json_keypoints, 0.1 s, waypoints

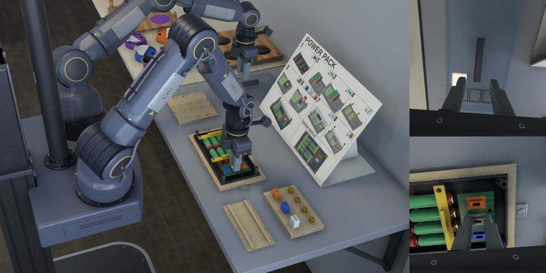R 457 -109 34, 0 0 -100, -2 -100 0, 17. L 656 272 83, 0 0 -100, -1 -100 0, 36. Base. Camera -120 -1261 1169, 30 72 -63, 93 -37 2
{"right": {"points": [457.3, -108.6, 153.8, 457.6, -90.5, 33.7, 457.1, -127.5, 33.8]}, "left": {"points": [656.5, 271.8, 203.1, 655.8, 243.8, 83.1, 656.2, 299.9, 83.1]}, "base": [0.0, 0.0, 0.000]}

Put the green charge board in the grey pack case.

{"right": {"points": [457.2, -109.2, 151.8, 457.5, -99.0, 31.8, 457.2, -119.0, 31.7]}, "left": {"points": [655.7, 271.7, 203.4, 655.4, 243.9, 83.3, 656.6, 299.9, 83.4]}, "base": [0.7, -0.6, 0.000]}
